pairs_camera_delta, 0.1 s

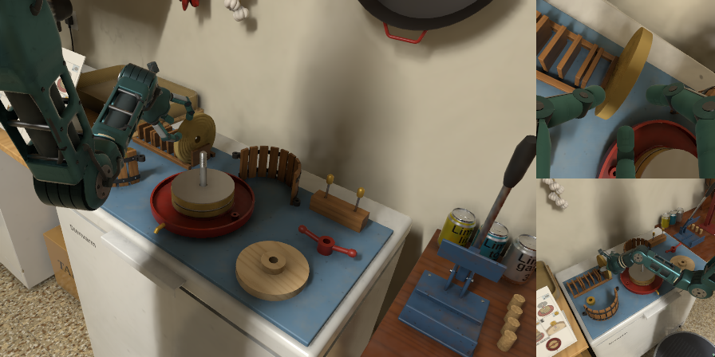R -230 -142 1018, 36 31 88, 80 38 -46, 46, tips 0 -31 152, 27 16 152, -27 16 153. Base. Camera 611, 8 -84 -54

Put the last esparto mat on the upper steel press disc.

position x=+3 y=+3 z=+8 rotation rx=+0.0 ry=+0.0 rz=-0.1 thumb thumb_x=+0 thumb_y=+0 thumb_z=+0 index index_x=+0 index_y=+0 index_z=+0 middle middle_x=+0 middle_y=+0 middle_z=+0 | base forward=+0 left=+0 turn_left=+0.0
